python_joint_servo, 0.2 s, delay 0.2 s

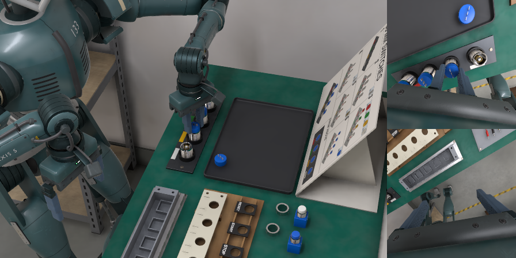R joints 107 59 -84 116 108 -104 60, 379 -243 240, 0 0 -100, 0 -100 0, 110. L joints 65 56 -72 130 77 -96 53, 342 200 57, 1 0 -100, -30 -96 0, 28. Torso joints 388. Base. Camera 1076 -783 1195, -44 58 -68, 82 57 -4
right.servo_j([1.876, 1.028, -1.468, 2.028, 1.881, -1.822, 1.048])
right.gripper.move(0.110)
left.servo_j([1.131, 0.977, -1.260, 2.261, 1.340, -1.674, 0.932])
left.gripper.move(0.028)
torso.move(0.388)
base.move(0.000, 0.000, 0.000)

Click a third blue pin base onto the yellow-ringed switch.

left.servo_j([1.140, 0.977, -1.252, 2.263, 1.354, -1.683, 0.934])
left.gripper.move(0.017)
